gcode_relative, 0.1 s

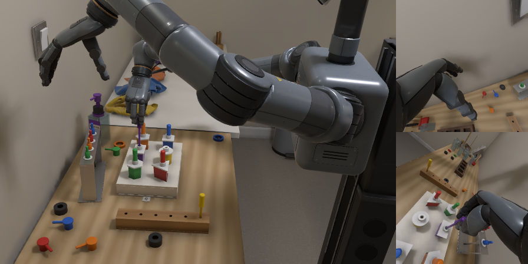R 593 -128 204, 4 0 -100, 1 100 0, 7, tips 16 33 123, 24 56 125, 6 57 124, -14 43 56. L 639 200 462, 0 0 -100, -94 -34 0, 96, tips 17 13 122, 29 -106 123, 6 -107 125, -18 -107 121. Base. Camera 278 961 764, 10 -88 -47, -99 -14 6

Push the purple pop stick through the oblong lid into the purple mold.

T1 G91 G1 X-0.5 Y0.0 Z-0.4 A0.0 B0.0 C0.0 S0.0
